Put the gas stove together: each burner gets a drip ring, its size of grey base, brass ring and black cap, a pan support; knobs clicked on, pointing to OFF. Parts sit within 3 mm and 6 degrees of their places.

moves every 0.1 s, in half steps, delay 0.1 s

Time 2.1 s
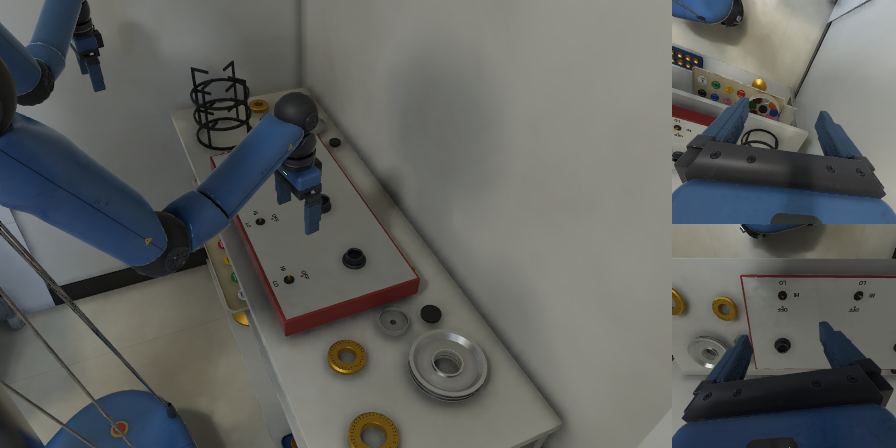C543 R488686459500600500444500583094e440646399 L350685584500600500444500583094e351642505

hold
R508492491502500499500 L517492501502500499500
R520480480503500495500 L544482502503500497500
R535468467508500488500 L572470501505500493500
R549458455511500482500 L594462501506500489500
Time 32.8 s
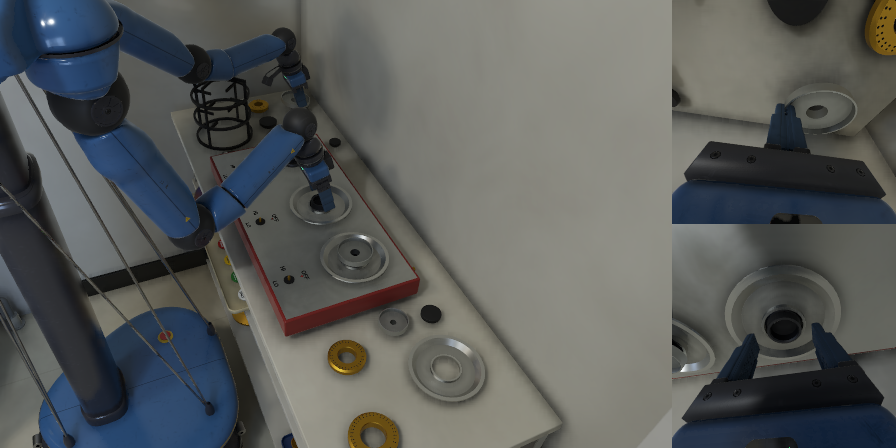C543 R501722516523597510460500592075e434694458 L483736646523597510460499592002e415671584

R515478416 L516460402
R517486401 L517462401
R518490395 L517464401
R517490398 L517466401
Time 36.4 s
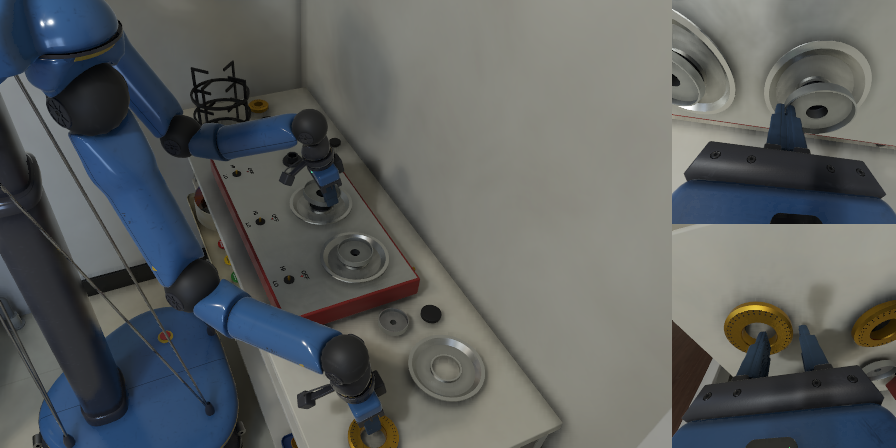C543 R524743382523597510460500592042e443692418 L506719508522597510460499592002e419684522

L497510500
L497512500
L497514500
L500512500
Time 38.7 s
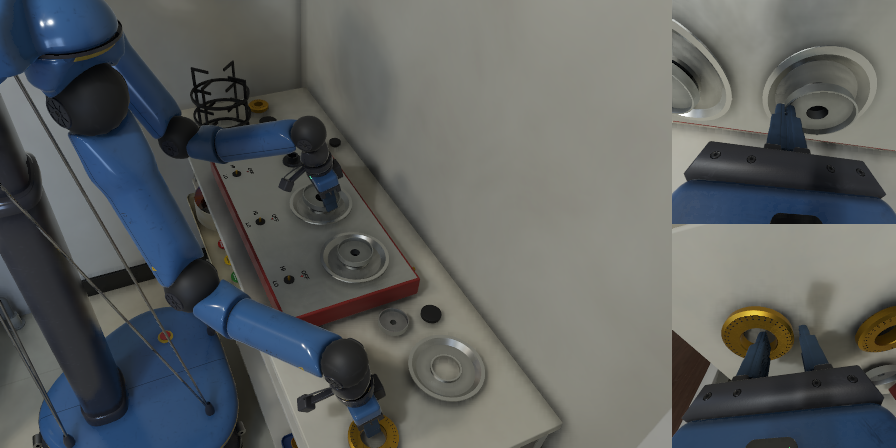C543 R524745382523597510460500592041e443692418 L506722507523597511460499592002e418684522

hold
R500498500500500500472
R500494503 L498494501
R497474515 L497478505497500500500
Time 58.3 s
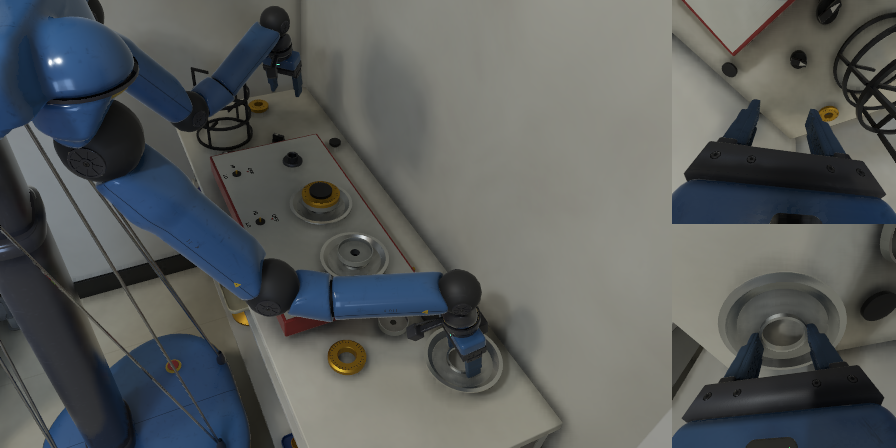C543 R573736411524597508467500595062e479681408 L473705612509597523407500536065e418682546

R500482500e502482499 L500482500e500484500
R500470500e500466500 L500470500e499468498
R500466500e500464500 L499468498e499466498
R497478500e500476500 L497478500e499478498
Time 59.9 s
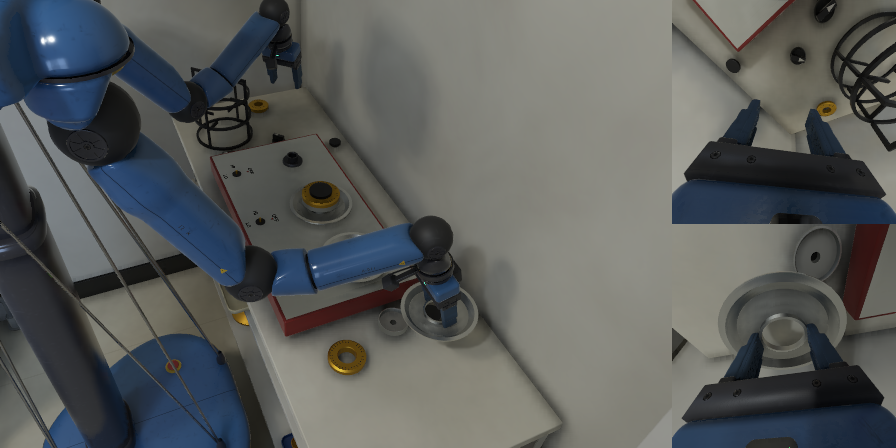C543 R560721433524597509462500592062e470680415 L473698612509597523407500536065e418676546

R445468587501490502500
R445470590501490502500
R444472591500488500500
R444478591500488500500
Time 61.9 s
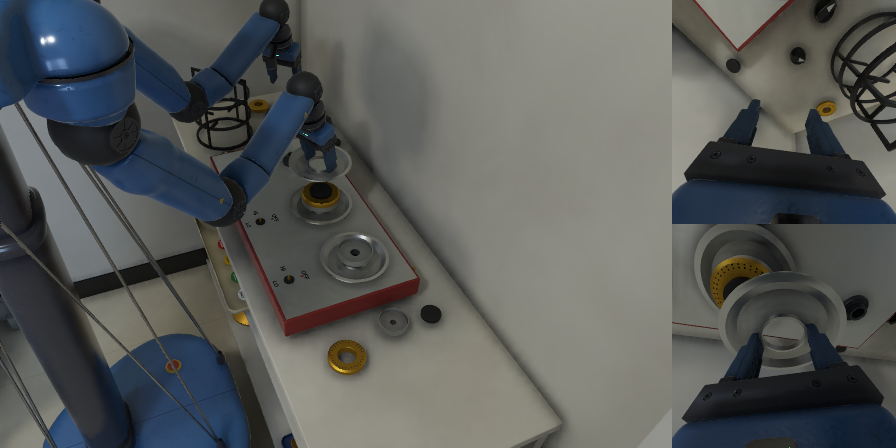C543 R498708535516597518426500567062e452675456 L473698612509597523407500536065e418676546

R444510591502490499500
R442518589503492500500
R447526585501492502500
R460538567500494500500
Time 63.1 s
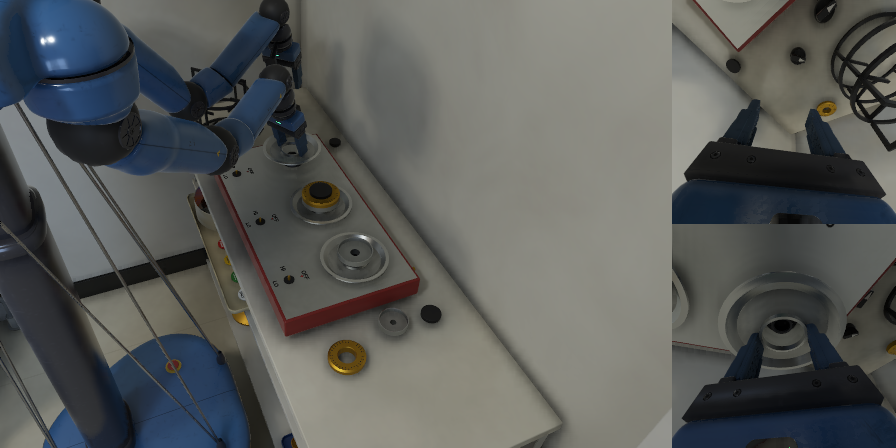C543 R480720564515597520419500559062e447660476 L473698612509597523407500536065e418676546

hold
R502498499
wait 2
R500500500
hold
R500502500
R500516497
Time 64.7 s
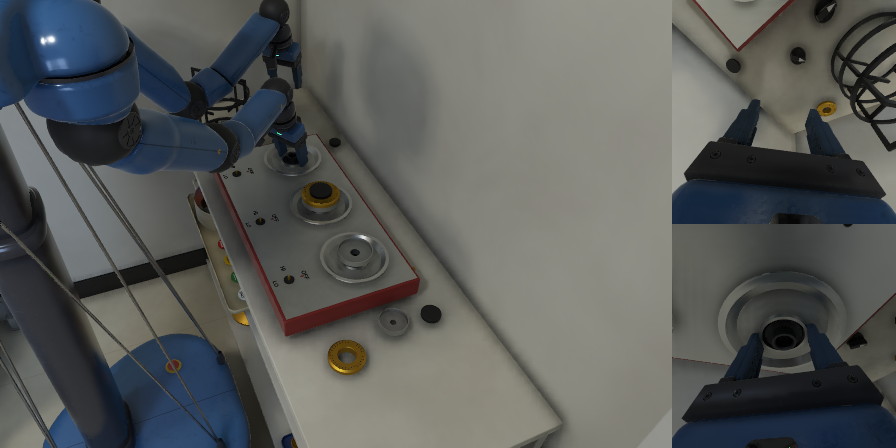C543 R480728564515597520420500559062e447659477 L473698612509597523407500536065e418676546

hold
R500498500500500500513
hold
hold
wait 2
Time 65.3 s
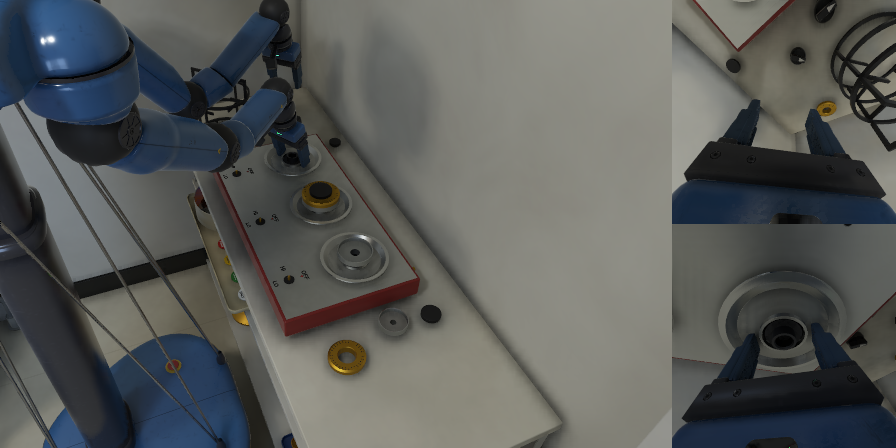C543 R480728564515597520420500559075e447659477 L473698612509597523407500536065e418676546

hold
R500486497 L485494505500500500460
R500462494 L462486514500500500460
R509450479498498501500 L437476525502500499460
R522450452498496501500 L415468534503500497467
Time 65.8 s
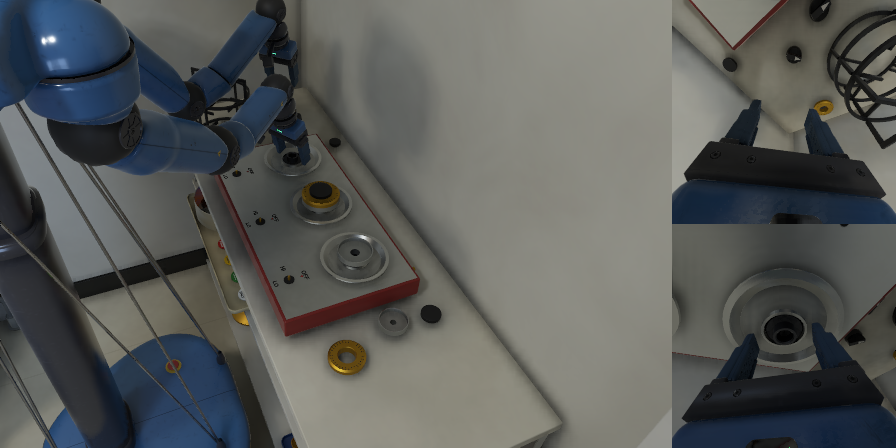C543 R481723563515597520419500559075e447661474 L468696614509597523407500536048e415677548

R534460426498494501500 L406466539506500498500
R540468412497490503500 L403466541509500495500
R545472408497488503500 L403468541512500495500
R547476407496488501500 L403472541511500498500
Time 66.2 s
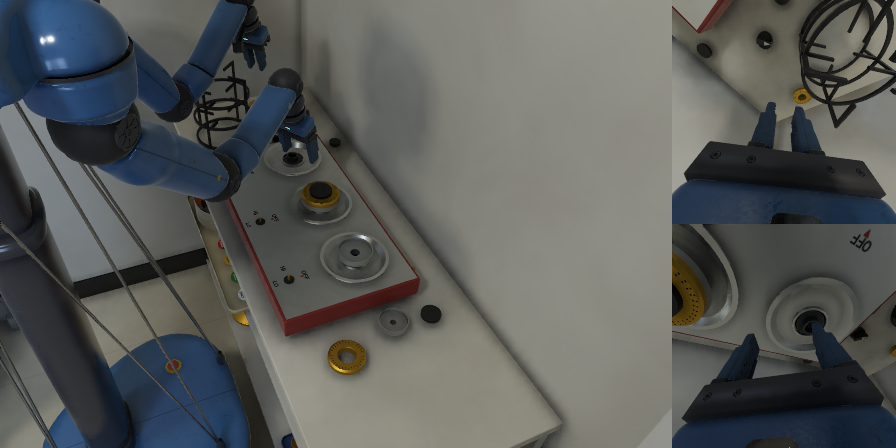C543 R487715549513597520417500555075e449670465 L449690622512595527407501536024e408678550

R547484404494488502500 L414486538
R547492404494486502500 L433510526497500503500
R547500404494486502500 L456522517494500505500
R545502403494486502500 L480520507495500504500
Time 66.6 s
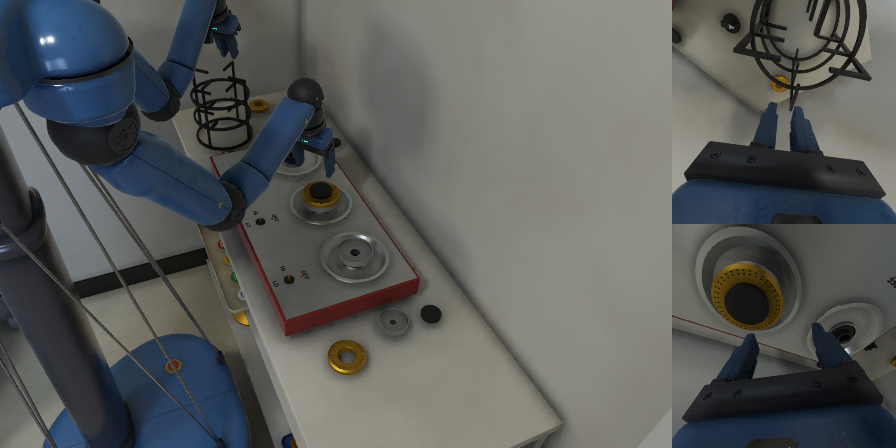C543 R497711528509598518412500547075e452677453 L431687630513594531407501537022e399679552

R545502403494484502500 L496510501497500503500
R547502401494482502500
R547502404496484501500
R545506405496484501500
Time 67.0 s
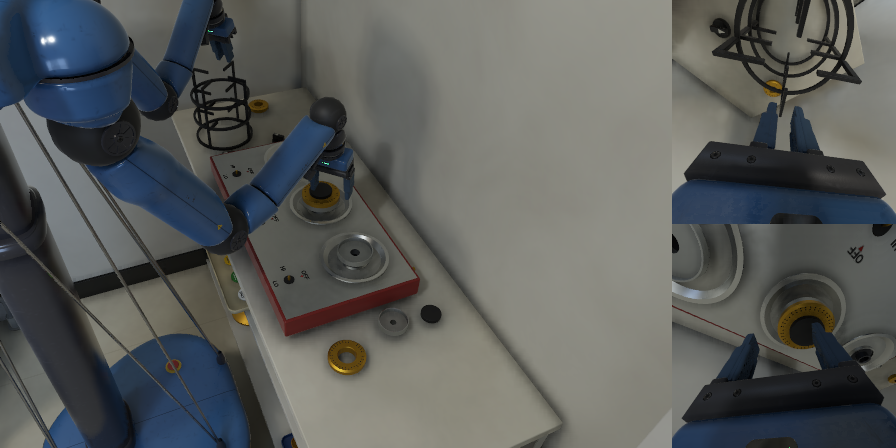C543 R507711507505599516406499535075e454681442 L428690631511595528407500537022e399679553

R544508404493482501500
R545510403493482501500
R547512404493484501500
R545512405494484500500
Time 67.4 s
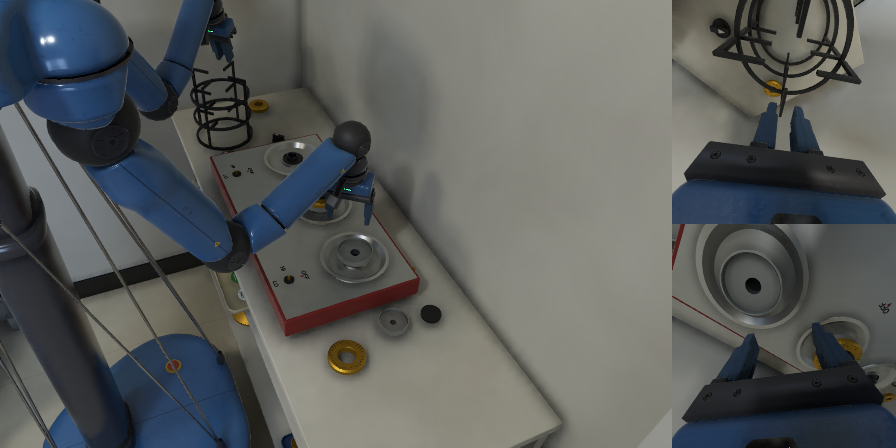C543 R517713485503599512403500522075e456684433 L428690631511595528407500537022e399679553

R545512405494484500500
R545510405494484500500
R545512405494484500500
R545516405494484500500
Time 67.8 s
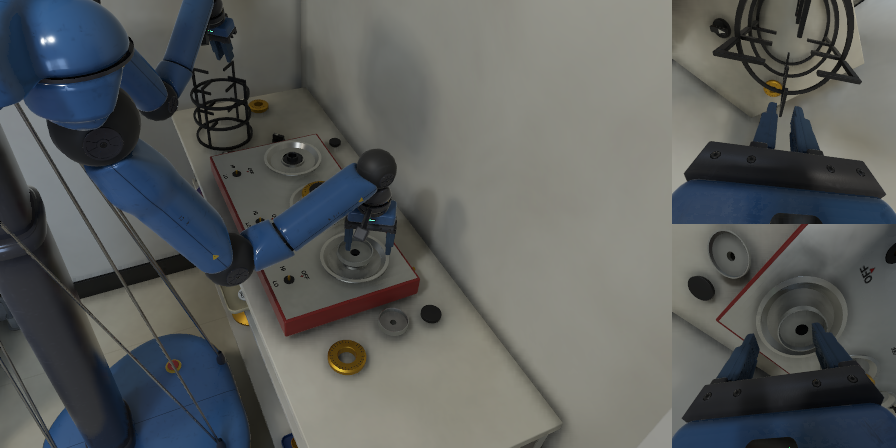C543 R527716464501600509401500510075e459684426 L428690631511595528407500537022e399679553

R545522405493484501500
R545528408493486501500
R543532410494486500500
R543532410496486498500
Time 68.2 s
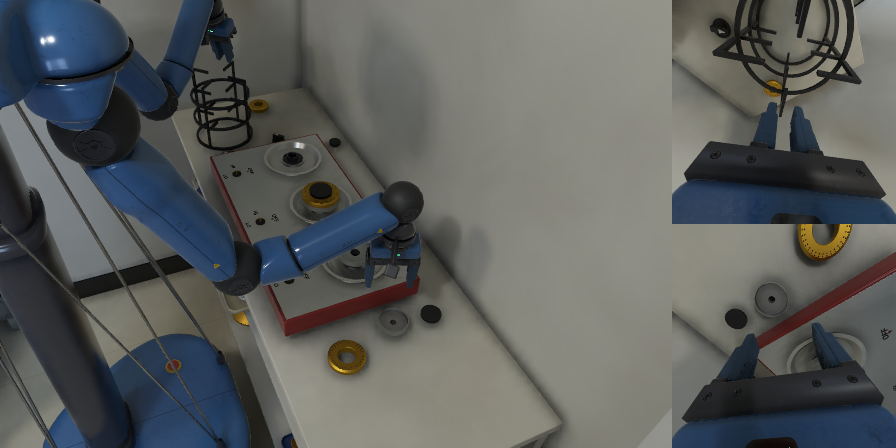C543 R537721443499600505400499498075e464683420 L428690631511595528407500537022e399679553

R545530408496488498500
R545530408496490498500
R539530416496492498500
R532524430496494498500
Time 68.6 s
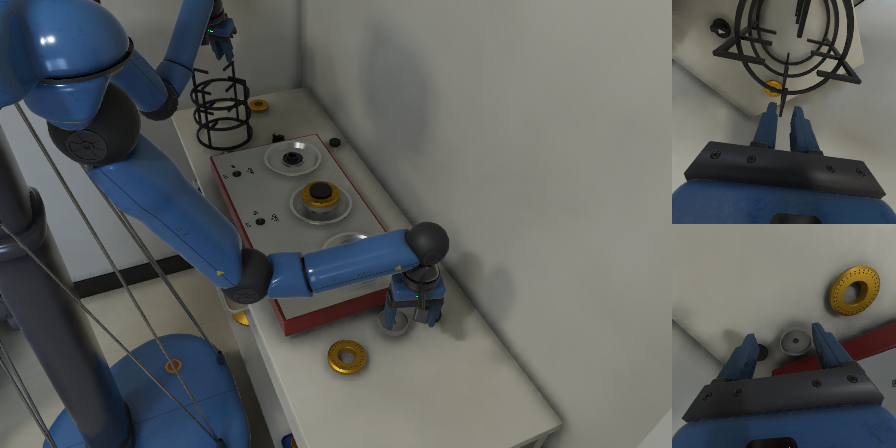C543 R547728423499600502401499489075e469681414 L428690631511595528407500537022e399679553

R523516451
R515508474499498498500
R506504489
hold
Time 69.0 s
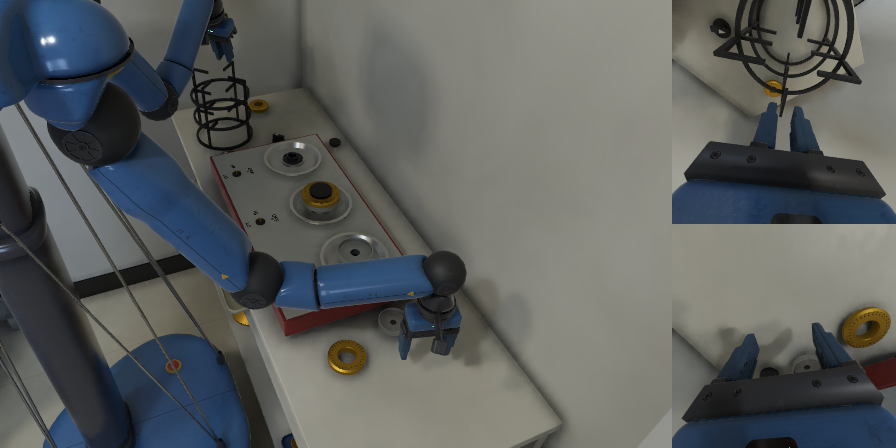C543 R552732412499600501401500485075e473679410 L428690631511595528407500537022e399679553

R500498500
hold
hold
hold
L502518499494500502500
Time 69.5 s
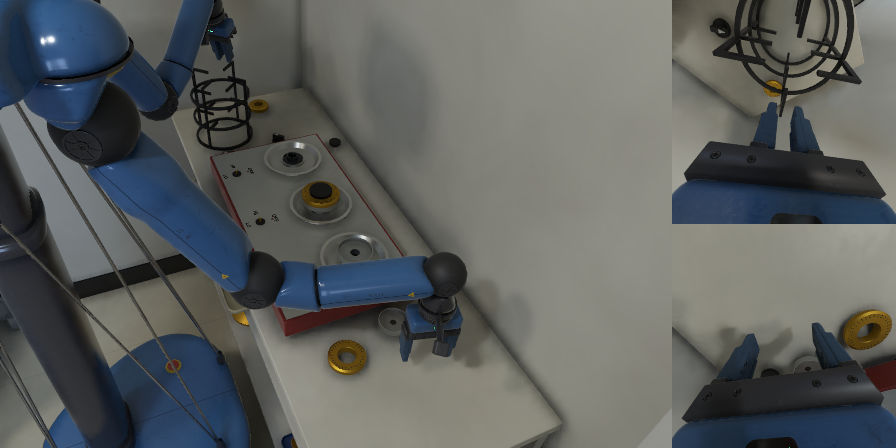C543 R553732411500600500401500485075e473679410 L428690631511595528407500537022e399679553

L503536497490500504500
L502538499491500502500
L500532500497500500478
L499518498
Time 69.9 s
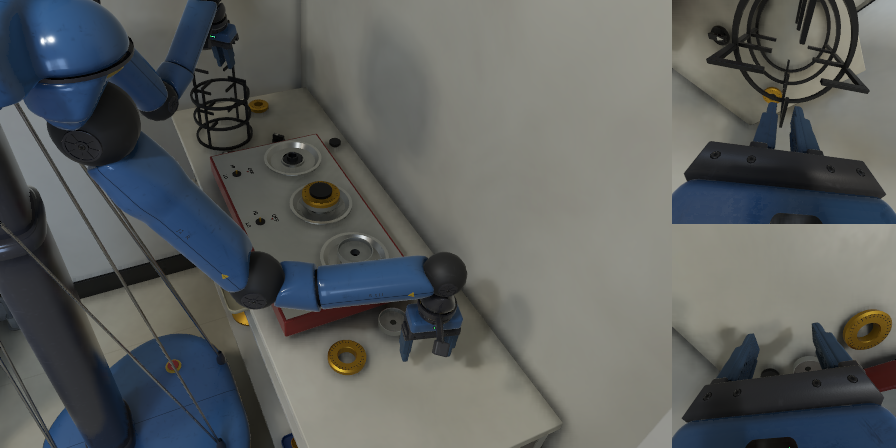C543 R553732411500600500401500485075e473679410 L429696631509597523407500537022e399679553

hold
L500498500
hold
hold
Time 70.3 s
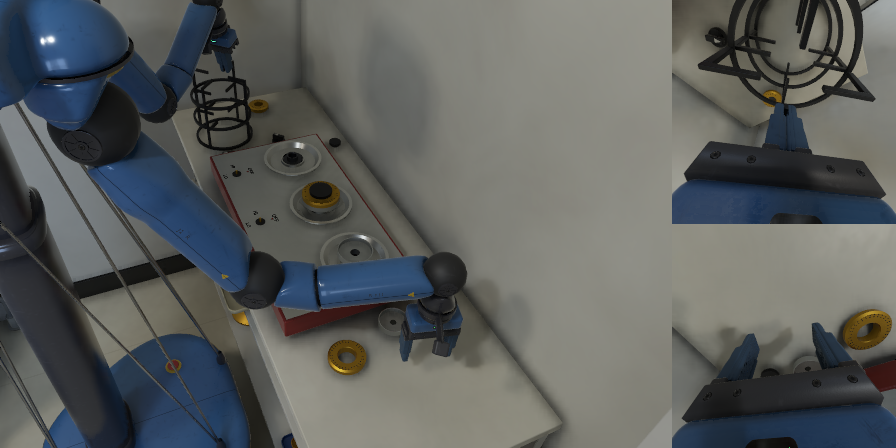C543 R553732411500600500401500485075e473679410 L429699631509597523407500537005e398680551

L502496499500502500500
L512480495500504500500
L525466489503512500500
L538466483504536499500
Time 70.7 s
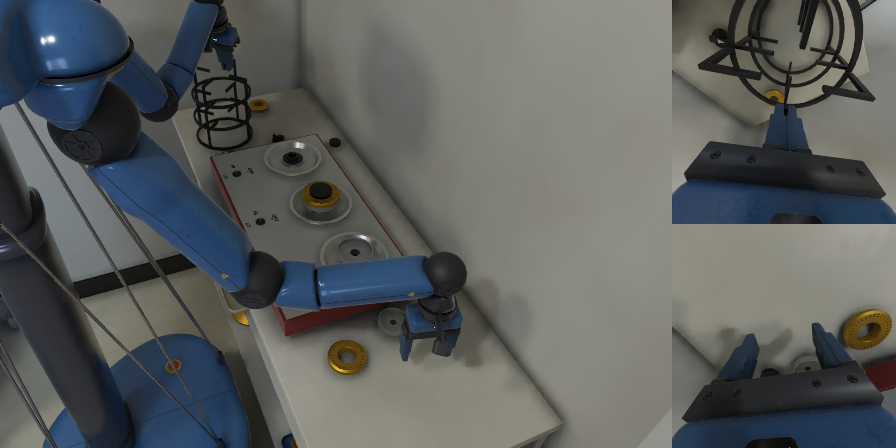C543 R553732411500600500401500485075e473679410 L431696630510597523408500539005e399680552

L549476477506556498500
L553484476507556499500
L547490478506546500500
L529494485500526500500
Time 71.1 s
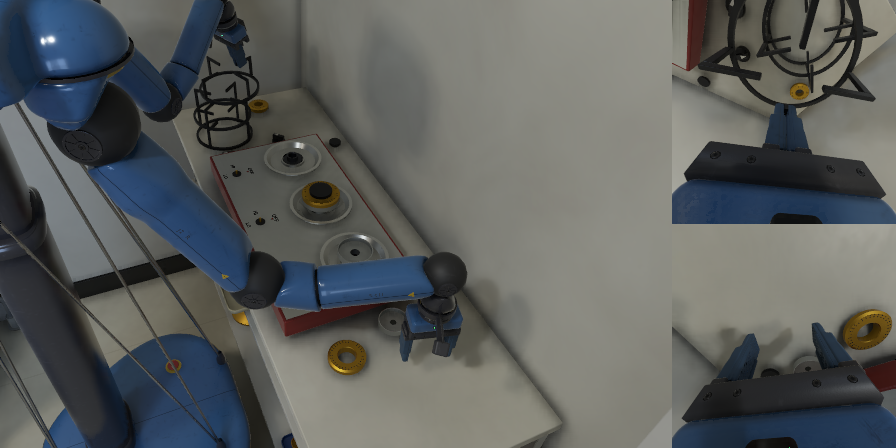C543 R553732411500600500401500485075e473679410 L441692625519595523429498570005e401679551

L515496493
L506498498500500500500
hold
hold
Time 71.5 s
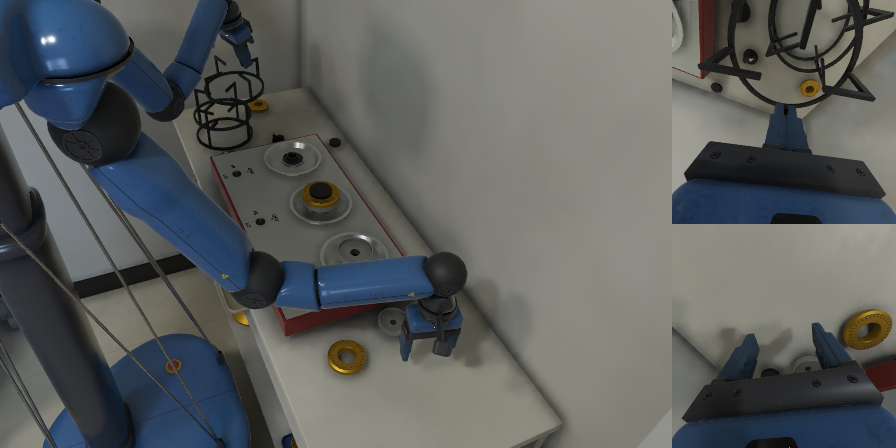C543 R553732411500600500401500485075e473679410 L444691624521595521434498575005e403679551

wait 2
B500503500
B500513500
B500528500
B500540500
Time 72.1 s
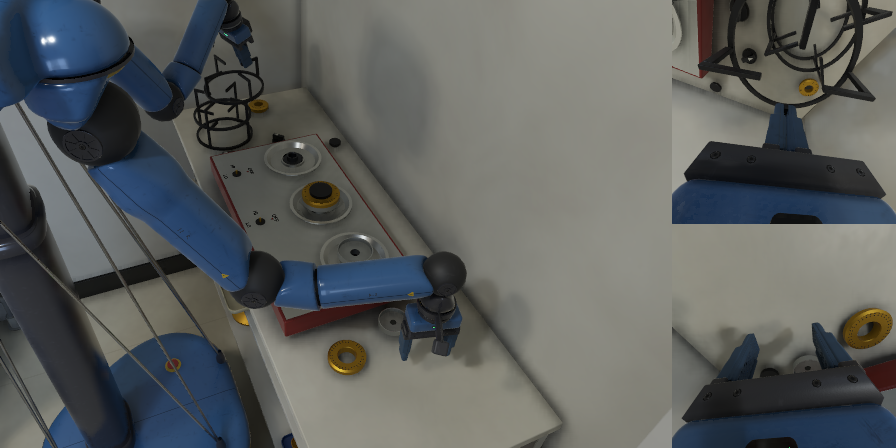C543 R552733412500600501401500485075e472679412 L444691625521595522434497575005e402679553

B500546500
B500547500
B500542500
B500531500
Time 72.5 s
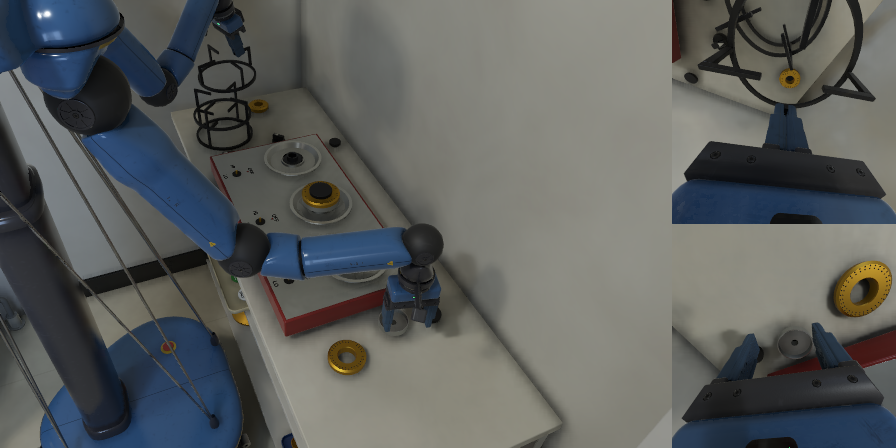C543 R544732431500600500401500485075e465679430 L436692644521595521434498575005e394679571

B500516500
hold
hold
hold
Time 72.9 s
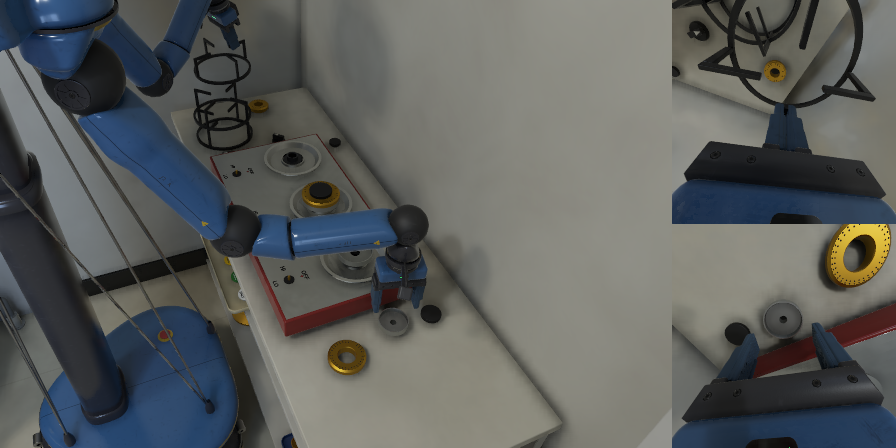C543 R540732440500600500401500485075e461679438 L432692653521595521434498575005e391679579

hold
hold
hold
hold
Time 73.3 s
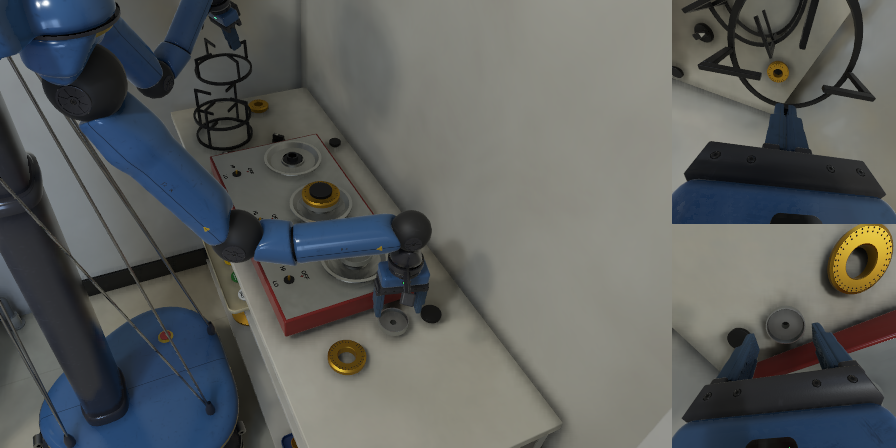C543 R541732438500600500401500485075e461679437 L433691651521595521434498575005e391679578

hold
hold
hold
L513496475503504497500
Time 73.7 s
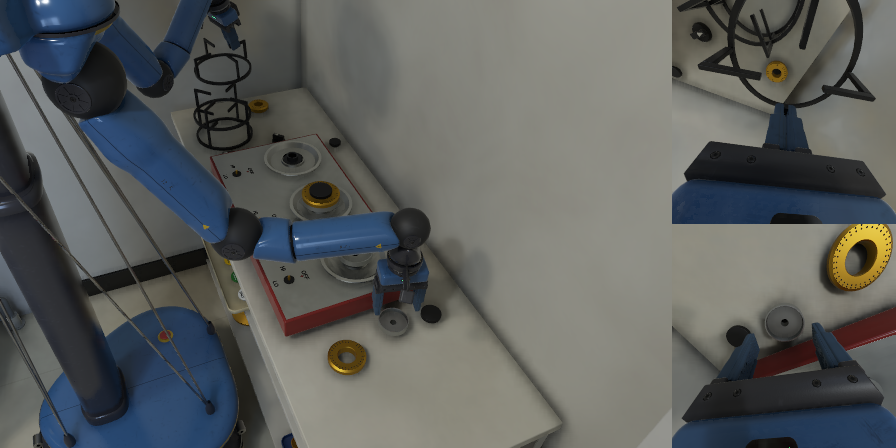C543 R541732439500600500401500485075e461679438 L432691651521595521434498575005e391679579

L531494450506506498500
L545490427507510496500
L555486410508514493500
L557488403508518493500
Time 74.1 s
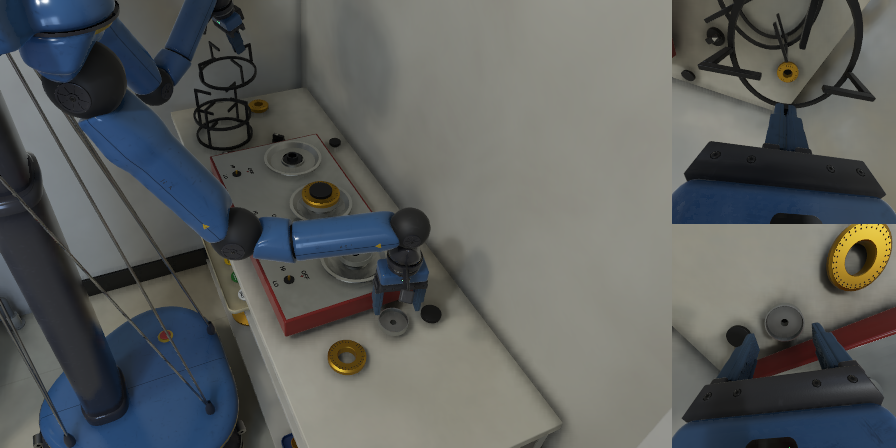C543 R541732439500600500401500485075e461679438 L438690642524594524438496578005e391682572

L557492403506520495500
L558494405503520495500
L558498405502522496500
L557500403500524497500
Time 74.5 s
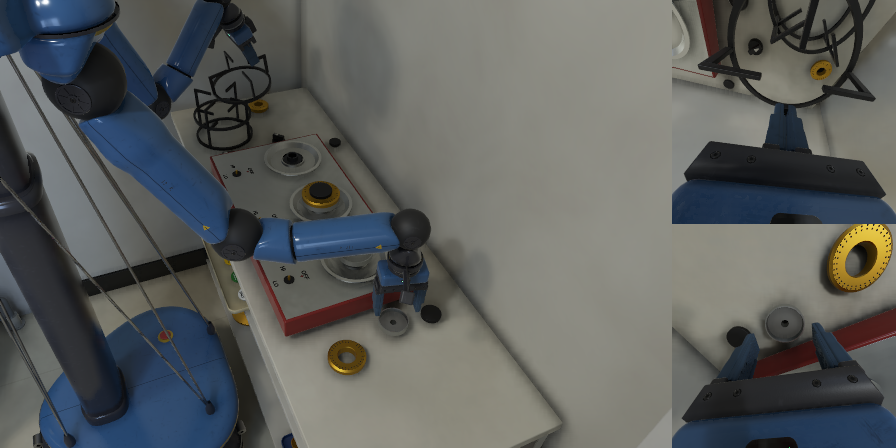C543 R541732439500600500401500485075e461679438 L451688620532591525449494586005e392686560

L557502403499524498500
L557504401497524500500
L557506401497526503500
L555508402497526503500
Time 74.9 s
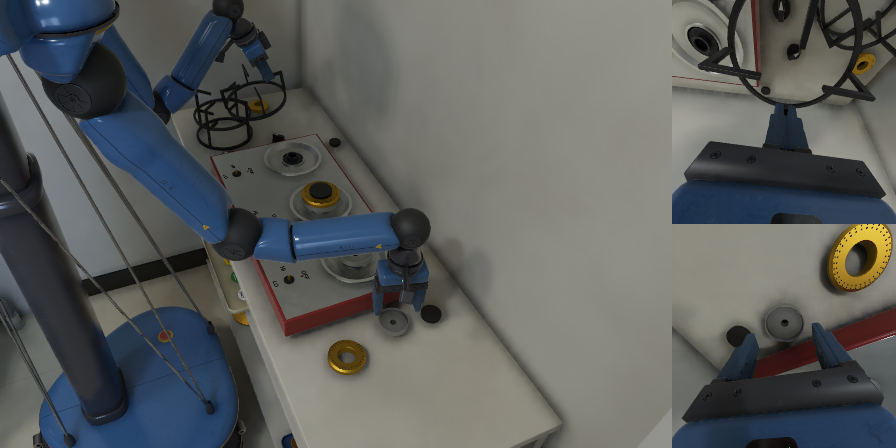C543 R541732439500600500401500485075e461679438 L464689599537591519465495593005e393688552

L555508402497526503500
L555506402497528503500
L554506403497528505500
L554506403497526505500
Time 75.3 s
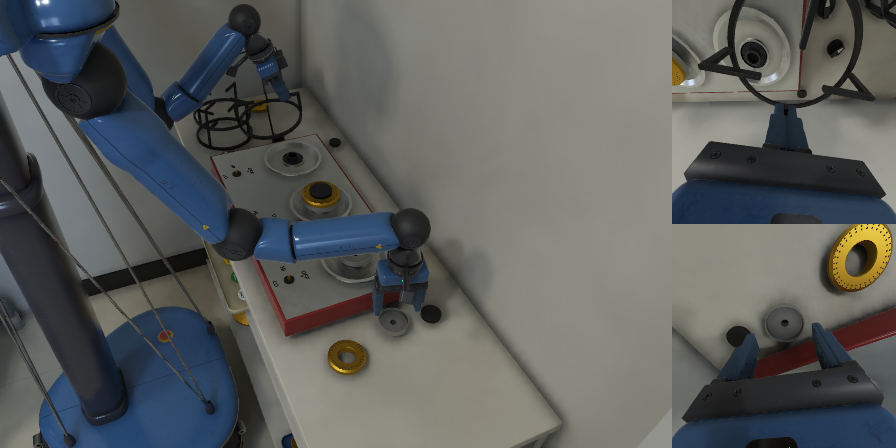C543 R541732439500600500401500485075e461679438 L478691574538592508487496599005e399687546

L555506402497526505500
L554508400497526508500
L553506402498524510500
L552506405498524510500
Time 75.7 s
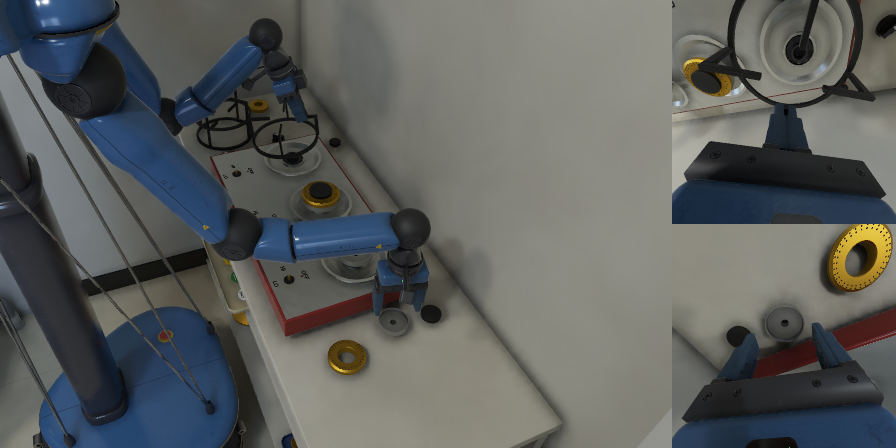C543 R541732439500600500401500485075e461679438 L490693552533594500507498600005e408684541

L552506405499522511500
L552508405498520510500
L552510405498520507500
L552520407500520503500
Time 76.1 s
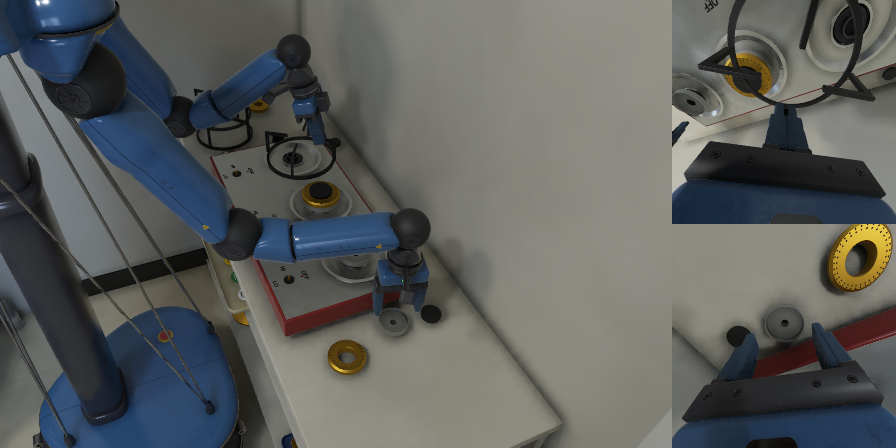C543 R541732439500600500401500485075e461679438 L502696531525597494523500597005e419678534

L547532414501518502500
L536546435500514500500
L523552459499510498500
L511538482
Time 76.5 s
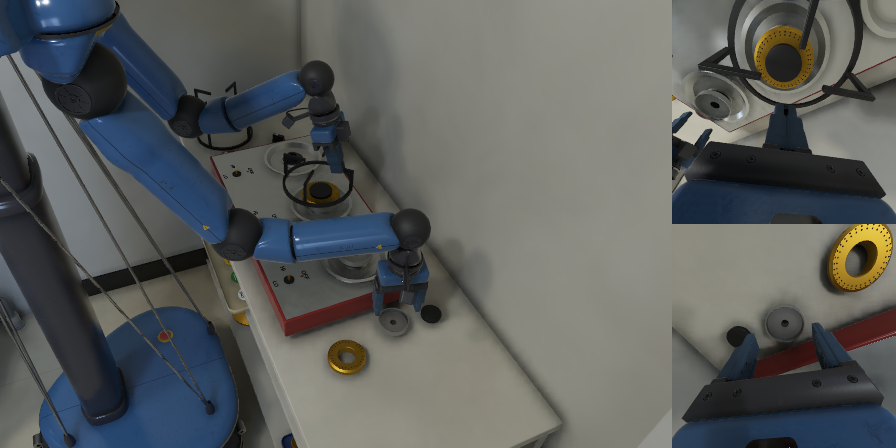C543 R541732439500600500401500485075e461679438 L510703515523597492534500594005e423675529

L503520497
hold
L498500501
L500498500501500502500
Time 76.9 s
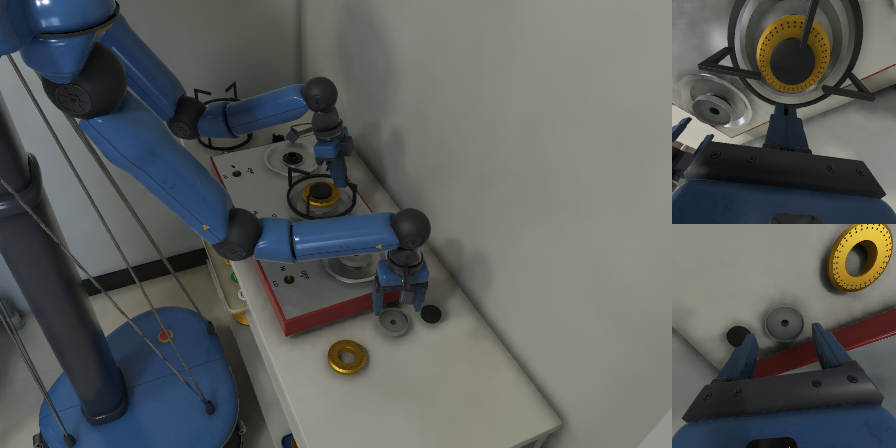C543 R541732439500600500401500485075e461679438 L512709512524597491536500593005e422676528

hold
hold
L498498501
hold
L497498503
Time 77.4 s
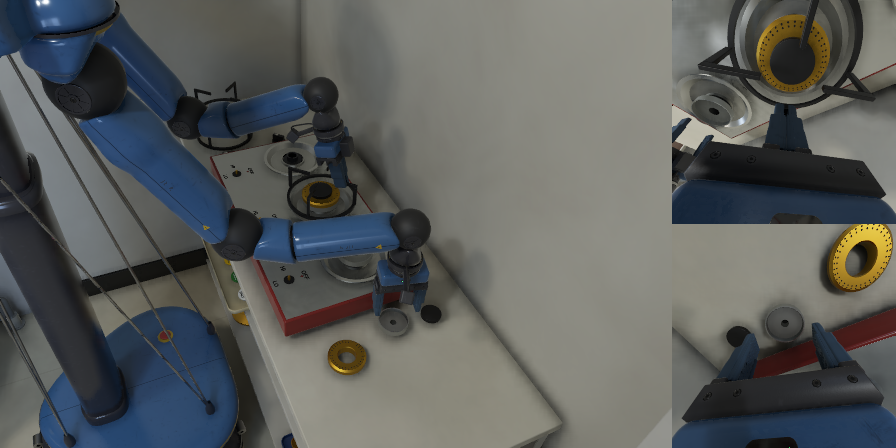C543 R541732439500600500401500485075e461679438 L512709512523597491536500593005e423675528

L497498503
hold
hold
L497508500
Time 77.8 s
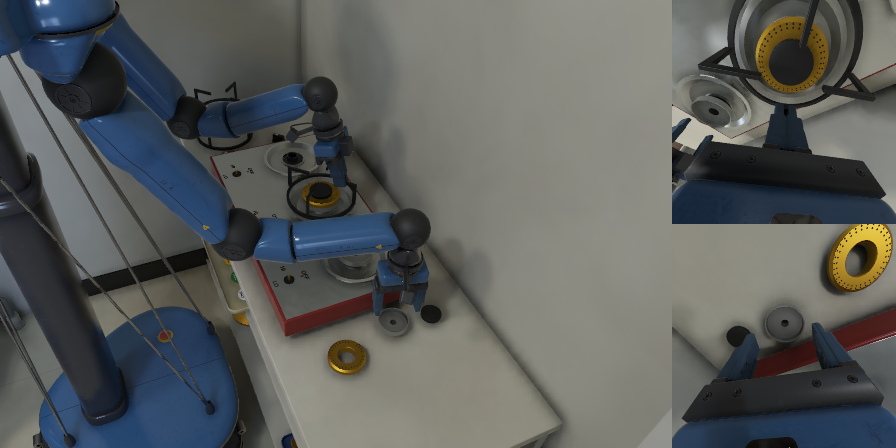C543 R541732439500600500401500485075e461679438 L512709513523597491536500593005e422675529

L496522501
L497528500
L497528500
L497518500
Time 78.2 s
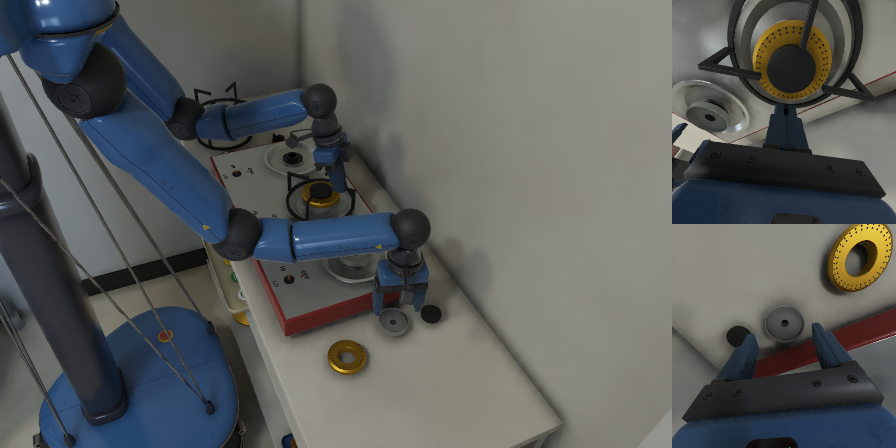C543 R541732439500600500401500485075e461679438 L511714513523597491536500593005e421677529

L500508500
L500500500
hold
hold
L500498500500500500512
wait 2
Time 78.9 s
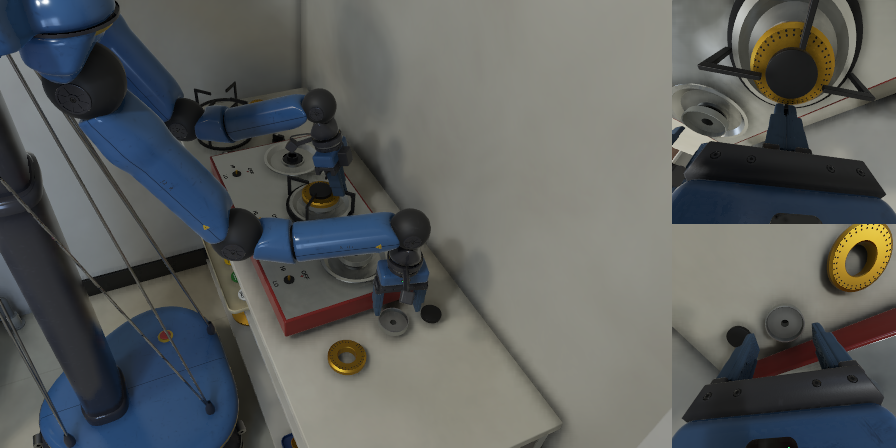C543 R541732439500600500401500485075e461679438 L511716513523597491536500593005e420677529

hold
hold
hold
R500500500500500500507 L498496501
R500510500 L498476501
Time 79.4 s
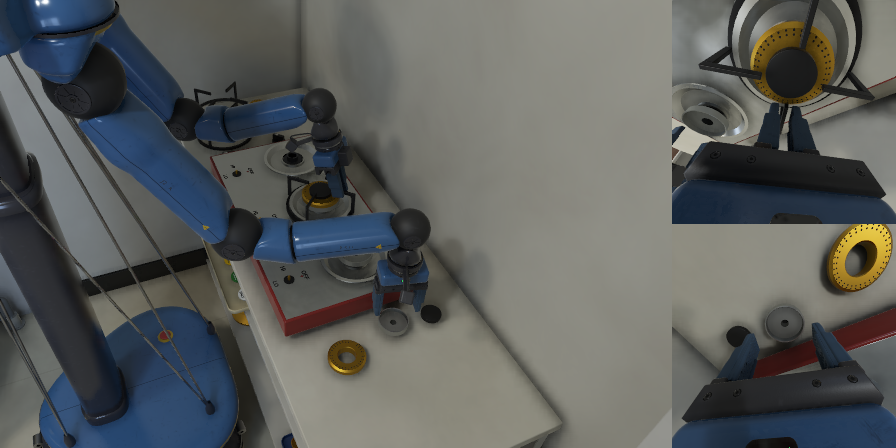C543 R541732439500600500401500485075e461679438 L511715513523597491536500593017e420677529

R499518498 L495456507500500500540
R499516498 L483462533500498500540
R499510498 L471480562500496500540
L463492585500496500540
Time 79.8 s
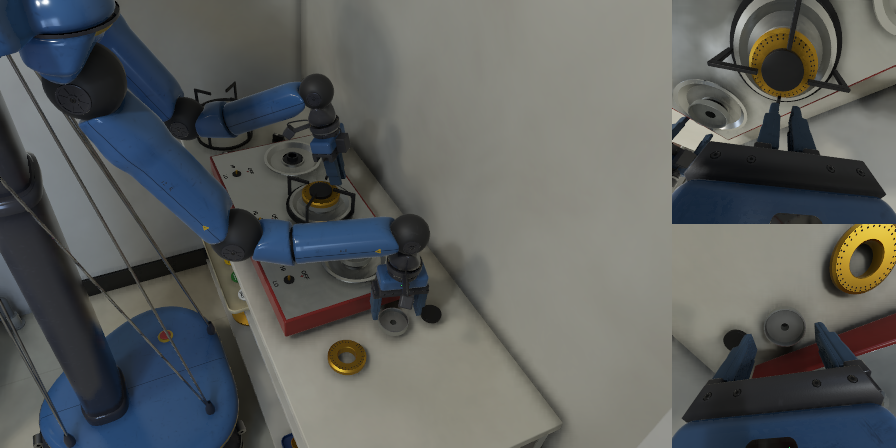C543 R541736438500600500401500485082e461679438 L509708518524597492535500594017e420677530

L457498598500494500540
L456500602500492500540
L456500602500490500540
R500500500 L454504600501490502540
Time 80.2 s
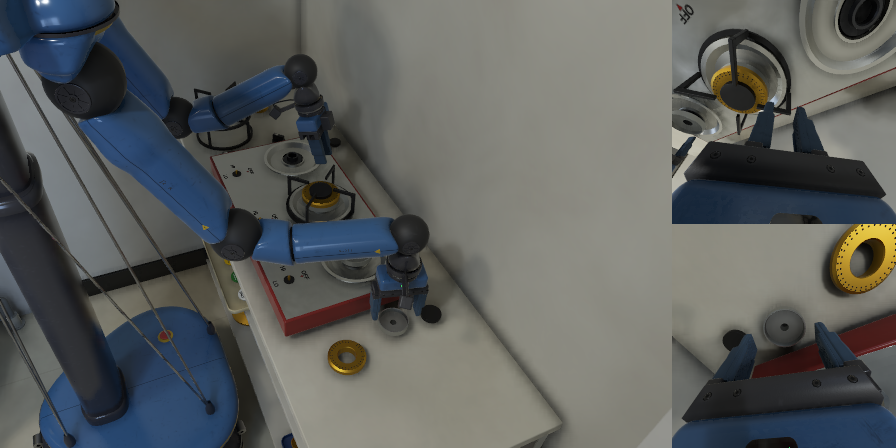C543 R541736439500600500401500485082e461679438 L500708539524597492530500595036e413682538

L456508599501490502539
L456514599501488502500
L454518600500488500500
L454518600500488500500
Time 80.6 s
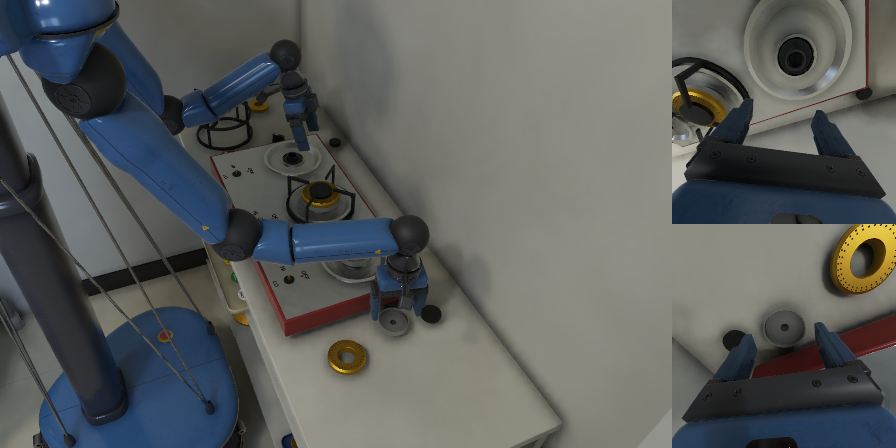C543 R541736438500600500401500485082e461679438 L490710561524597494522500597083e406685545

L457518600500488500500
L456520599501488502500
L456520599501488502500
L457518600500486500500
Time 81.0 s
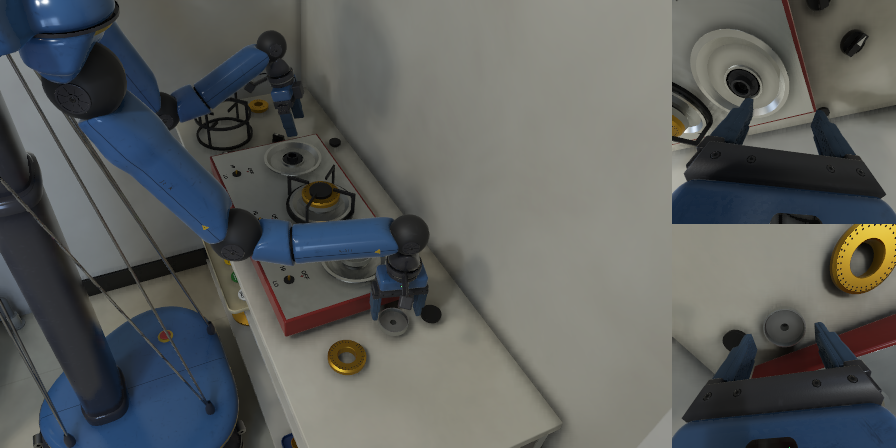C543 R541736439500600500401500485082e461679438 L479715587525597496512500599083e399686552

L456518599500486500500
L456518599503488500500
L456518599503488500500
L456518599501488502500
